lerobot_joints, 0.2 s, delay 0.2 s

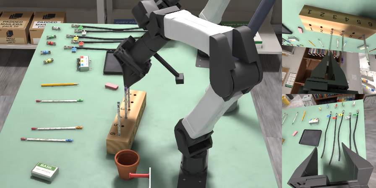R joints -49 -25 144 50 41 111, 306 -348 128, 65 39 -65, 45 -89 -8, 75. L joints 48 -28 127 49 116 36, 262 152 139, 65 -6 -76, 9 100 0, 6. Camera 52 1202 856, 13 -81 -57, -99 -17 1
{"right_j1.pos": -49.2, "right_j2.pos": -25.3, "right_j3.pos": 144.2, "right_j4.pos": 49.7, "right_j5.pos": 41.5, "right_j6.pos": 110.8, "right_grip.pos": 100, "left_j1.pos": 48.3, "left_j2.pos": -27.5, "left_j3.pos": 126.5, "left_j4.pos": 49.1, "left_j5.pos": 116.3, "left_j6.pos": 35.8, "left_grip.pos": 8}

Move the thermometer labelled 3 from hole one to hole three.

{"right_j1.pos": -49.2, "right_j2.pos": -25.3, "right_j3.pos": 144.2, "right_j4.pos": 49.7, "right_j5.pos": 41.5, "right_j6.pos": 110.8, "right_grip.pos": 100, "left_j1.pos": 48.3, "left_j2.pos": -27.8, "left_j3.pos": 128.6, "left_j4.pos": 47.2, "left_j5.pos": 116.3, "left_j6.pos": 35.8, "left_grip.pos": 3}
